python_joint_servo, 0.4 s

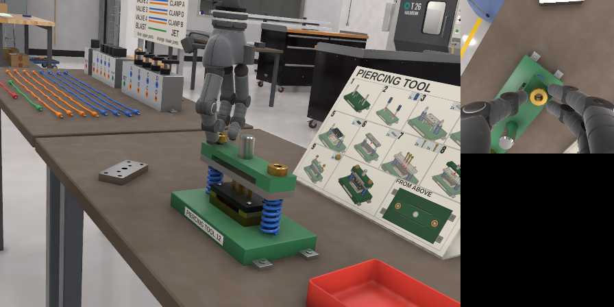R joints 114 33 -110 100 -80 18 113, 786 -176 153, 0 0 -100, 74 67 1, 31, tips 0 -27 176, 15 26 178, -15 26 178. Torso joints 674. Base. Camera 427 -1002 360, 41 87 -27, 91 -40 10
arm.servo_j([1.995, 0.584, -1.925, 1.750, -1.393, 0.316, 1.973])
arm.gripper.move(0.031)
arm.move_thumb(0.000, -0.027, 0.176)
arm.move_index(0.015, 0.026, 0.178)
arm.move_middle(-0.015, 0.026, 0.178)
torso.move(0.674)
base.move(0.000, 0.000, 0.000)

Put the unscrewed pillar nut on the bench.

arm.servo_j([1.997, 0.582, -1.928, 1.749, -1.390, 0.321, 2.736])
arm.gripper.move(0.023)
arm.move_thumb(0.000, -0.023, 0.176)
arm.move_index(0.015, 0.022, 0.178)
arm.move_middle(-0.015, 0.022, 0.178)
torso.move(0.673)
